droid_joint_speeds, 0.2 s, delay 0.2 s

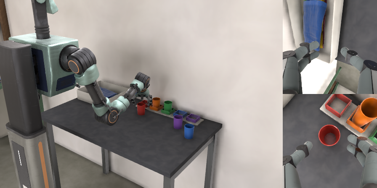R joints 15 4 100 24 -89 55, 577 -179 92, 40 34 -85, 64 -77 0, 75, tips 0 -47 146, 12 45 147, -12 45 147. L joints 0 11 134 13 -103 9, 468 250 167, 50 -5 -87, -87 0 -50, 46, tips 0 32 145, 12 -31 146, -12 -31 147. Torso joints 742. Base. Camera -750 -1200 844, 73 56 -38, 61 -79 -1

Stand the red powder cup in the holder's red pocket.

[0.04, -0.07, -0.23, -0.06, 0.18, -0.08, 0.40, 0.000, 0.000, 0.000, 0.000, 0.000, 0.000, 0.000, 0.000, 0.000, 0.00, 0.00, 0.00, 0.00, 0.00, 0.00, 0.64, 0.000, 0.000, 0.000, 0.000, 0.000, 0.000, 0.000, 0.000, 0.000, 0.000, 0.000, 0.000, 0.00]
